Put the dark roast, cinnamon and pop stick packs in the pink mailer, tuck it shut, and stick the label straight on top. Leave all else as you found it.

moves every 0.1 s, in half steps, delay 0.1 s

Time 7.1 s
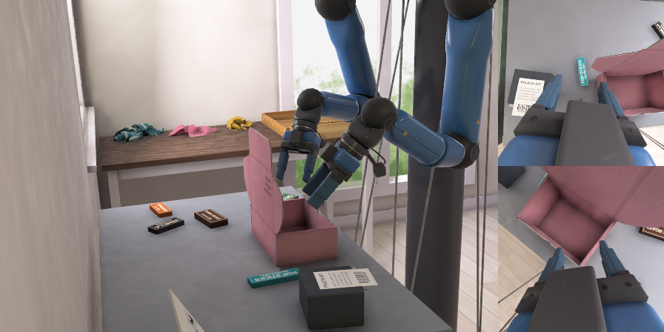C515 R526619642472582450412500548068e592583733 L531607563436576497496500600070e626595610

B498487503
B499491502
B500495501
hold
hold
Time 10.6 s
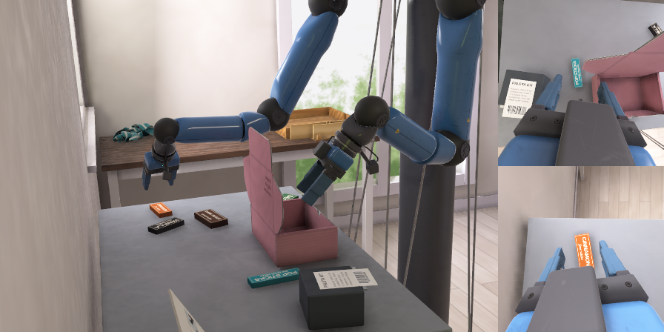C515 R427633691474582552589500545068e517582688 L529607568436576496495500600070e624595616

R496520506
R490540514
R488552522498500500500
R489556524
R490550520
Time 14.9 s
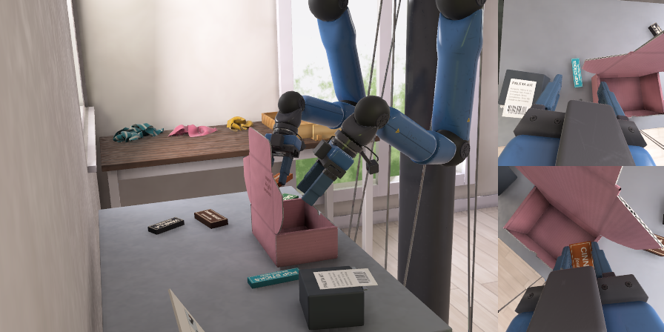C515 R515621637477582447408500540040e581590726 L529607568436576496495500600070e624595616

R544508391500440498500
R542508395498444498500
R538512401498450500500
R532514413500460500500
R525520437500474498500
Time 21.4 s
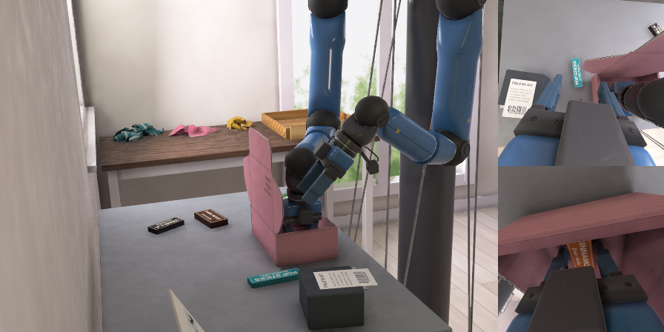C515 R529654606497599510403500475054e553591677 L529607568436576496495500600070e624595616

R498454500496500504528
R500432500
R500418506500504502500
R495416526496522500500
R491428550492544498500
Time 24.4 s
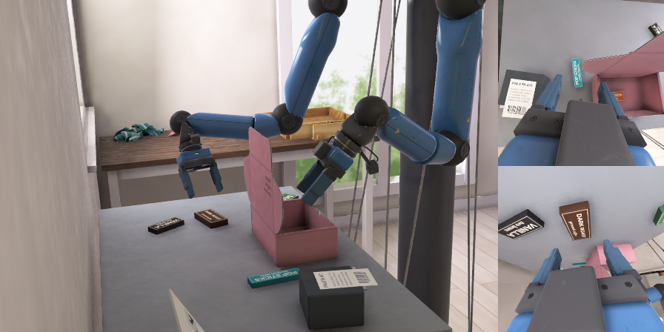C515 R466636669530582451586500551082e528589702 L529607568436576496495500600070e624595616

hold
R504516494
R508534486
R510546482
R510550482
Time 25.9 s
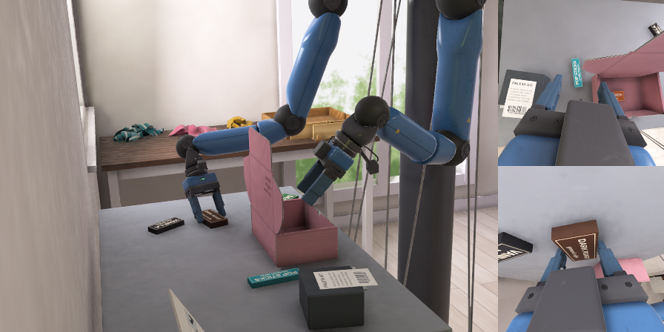C515 R469653663529582451586500551055e530590700 L529607568436576496495500600070e624595616

hold
R502498502500500500493
R502498502500500500504
R500500500
hold
R500496500
R502478500
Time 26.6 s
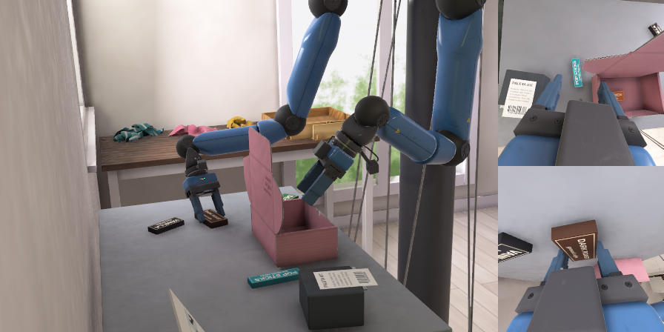C515 R469653663529582451586500551054e530590700 L529607568436576496495500600070e624595616

R506460504
R528454513
R555456523500502498500
R577474526
R592492522500502500500
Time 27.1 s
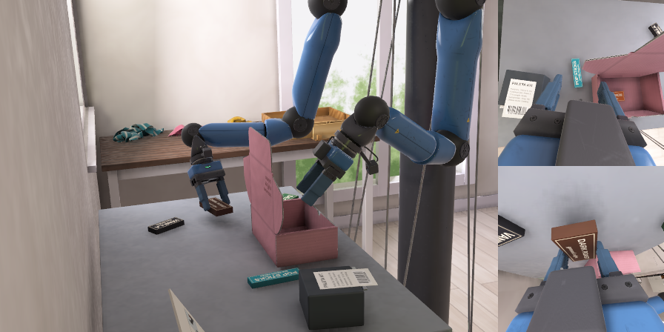C515 R475644666529582451586500551054e538592702 L529607568436576496495500600070e624595616

R596486504500504500500
R594468484500506498500
R587454470498506498500
R581448460498506498500
R575444454500506498500
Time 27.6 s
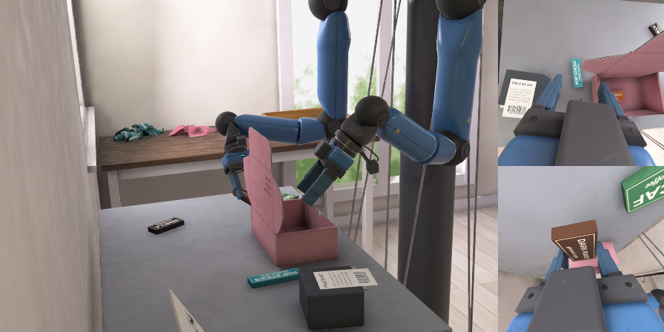C515 R498638667526582450588500547054e564595704 L529607568436576496495500600070e624595616

R569444451500508500500
R567446443498510500500
R563452433498510498500
R554460423498510498500
R546470413498510498500
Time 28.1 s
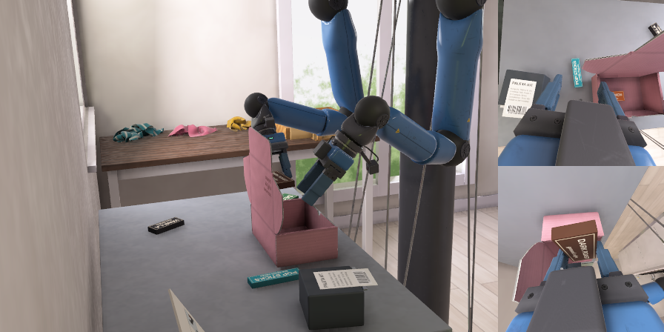C515 R520622651522583448592500539054e579593711 L529607568436576496495500600070e624595616

R532486405498510498500
R520500398496512500500
R508512396498512500500
R500522398498510500500
R496526402498508500500
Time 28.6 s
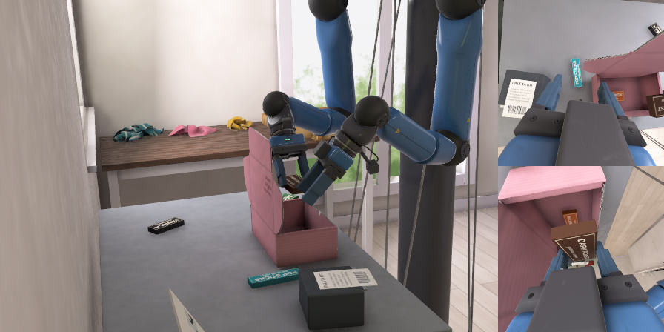C515 R529619625517582446596500529054e570594714 L529607568436576496495500600070e624595616

R496528412
R497530438500502500500
R497530464
R498518484498502500500
R500504496
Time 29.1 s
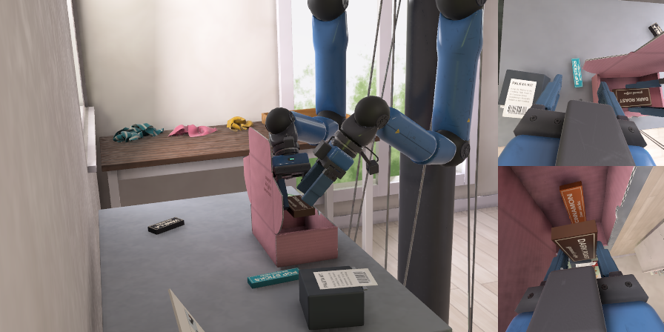C515 R529627606515582445597500526054e561595705 L529607568436576496495500600070e624595616

hold
R500500500
R500504500
R500522500
R500542500
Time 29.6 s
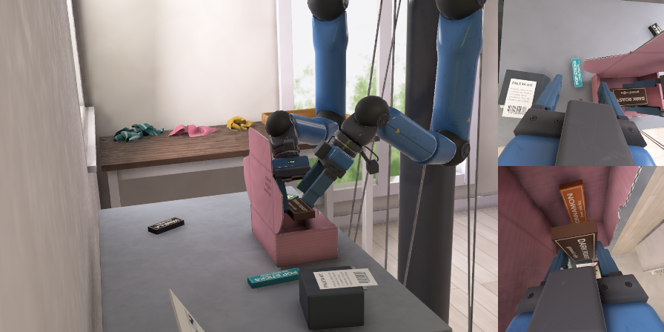C515 R529628605514582444597500525054e561595705 L529607568436576496495500600070e624595616

R498558500
R498566500
R500558500
R500542500
R500530500
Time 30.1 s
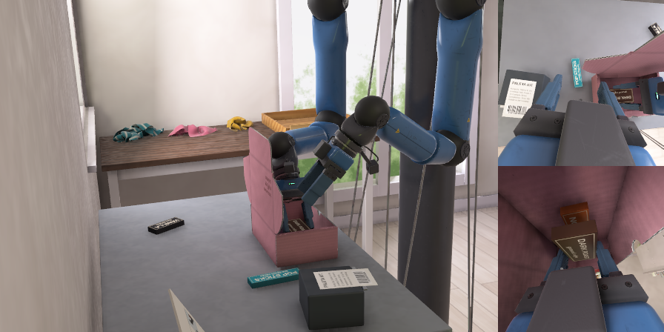C515 R528644605515582444597500525054e562595706 L529607568436576496495500600070e624595616

R500522500500500502514
hold
R500502502
hold
hold
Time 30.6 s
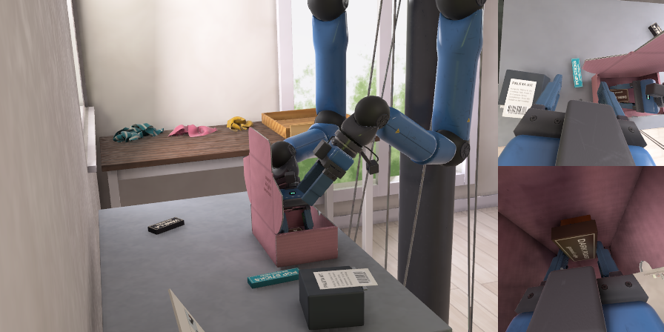C515 R528649605514582444597500525054e562595706 L529607568436576496495500600070e624595616

hold
hold
hold
R500476500 L500504500
R500452500500500500472 L502508500
R500432502498494504500 L502512502
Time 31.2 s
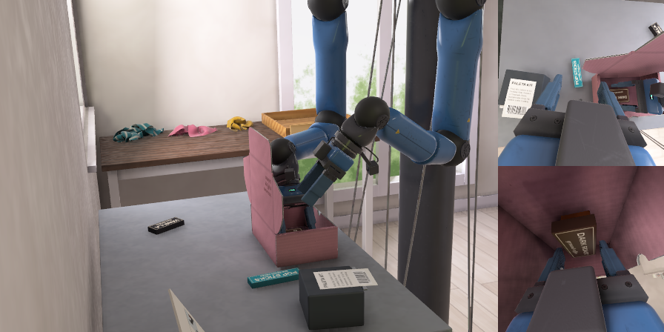C515 R528645605514582444597501525068e562595706 L529608568436576496495500600070e624595616

R498420506496486510500 L502514502
R494432514493466526500 L502516502
R490454520489448540500 L502518500
R489470524487440548500 L502520500
R489478526487438550500 L502522502
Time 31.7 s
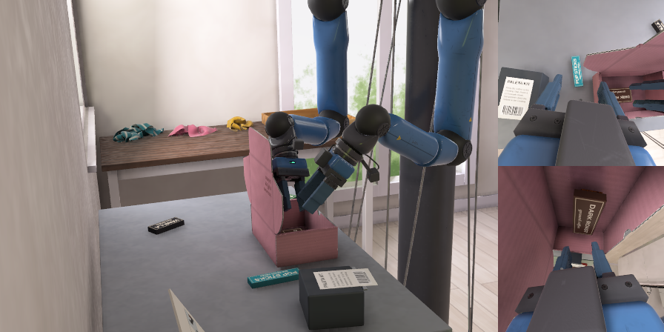C515 R527629608512581442586521547040e563595708 L530612568436576496495500600070e625595617

R487484528487440552500 L502524502
R487488528487440552500 L504528502
R487490528489440554500 L504530502
R489492528491440554500 L504530502
R489492526491442554500 L502530500
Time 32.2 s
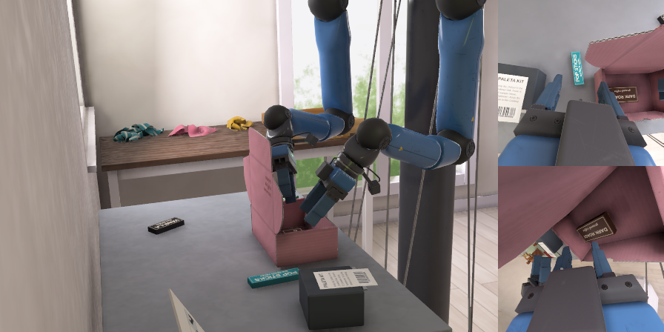C515 R523624617507578437519561577040e568594713 L530620569436576496495500600070e628595619

R487492526491442556500 L500530500
R487492528493442558500 L500528502500502500500
R489492528495444558500 L500526502
R487492528495444558500 L498524500
R485492530495444558500 L498522500
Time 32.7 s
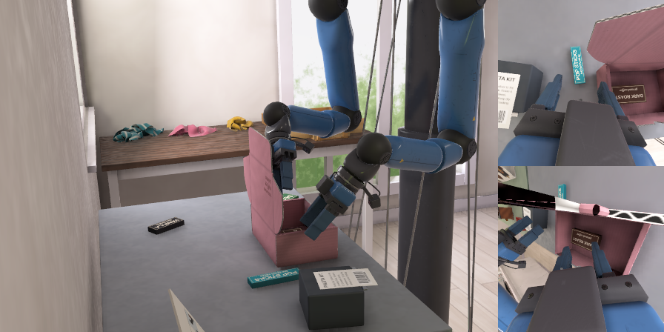C515 R519622624501575433445556562040e575593718 L530628569436576497496500600070e629595621

R485490530497446558500 L496520500
R487490532499448558500 L496518500
R487492530499452554500 L496514500
R487492528501460546500 L496512500
R489492524501472534500 L496510500
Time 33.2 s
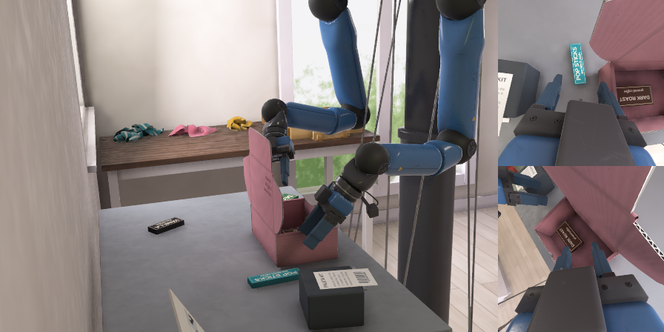C515 R515620633496571430403515521040e582591719 L529633569436576497496500600070e629595620

R492496518501480524500 L498508500
R496498510
R500498502500498504500 L500500500
hold
hold
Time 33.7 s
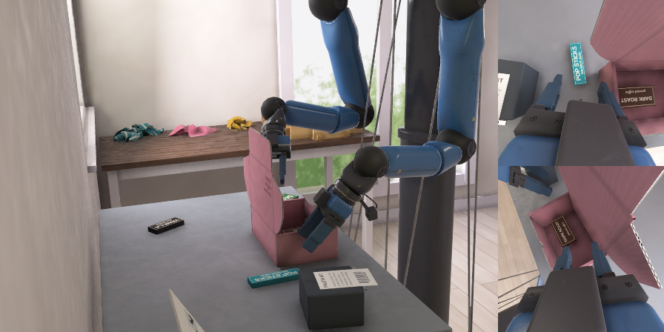C515 R514619636493571430400500509040e585590718 L529635569436576497496500600070e629595620

L488516500
L476534499
L468548499
L466554499
L472546499
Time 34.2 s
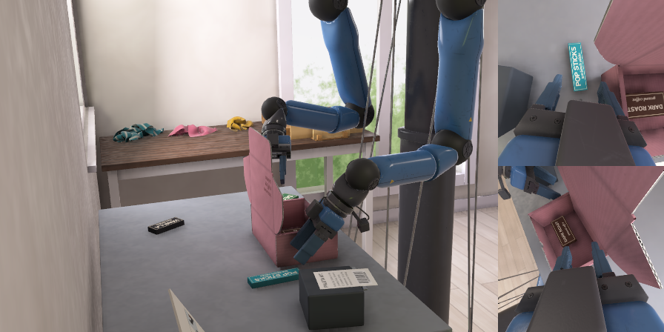C515 R514619636493571430400500509040e585590718 L523643568436576497496500600070e626595618

L480538500
R500500500 L486532500
L490528500500500500460
L494516500500500500460
L498506500500500500460
